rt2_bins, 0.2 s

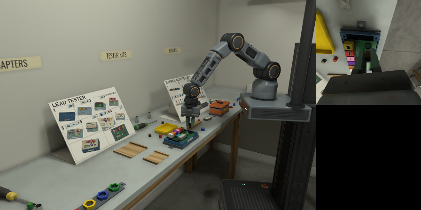R 493 259 86, 0 0 -100, -98 21 0, 14. Base. Camera 479 1469 540, 15 -95 -28, -99 -16 -1

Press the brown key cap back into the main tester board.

0 129 128 115 127 126 128 254 128 128 128
